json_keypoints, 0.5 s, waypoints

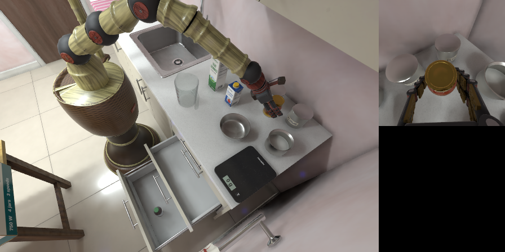R 963 34 998, 62 15 -77, 23 -97 -1, 68. Camera 693 -564 1680, -12 51 -85, 97 23 -1
{"arm": {"points": [888.8, 15.5, 1089.9, 953.3, 76.9, 998.2, 973.2, -9.2, 997.1]}}

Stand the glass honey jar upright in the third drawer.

{"arm": {"points": [810.7, -76.8, 1136.5, 878.9, -22.6, 1044.7, 893.3, -101.4, 1043.9]}}
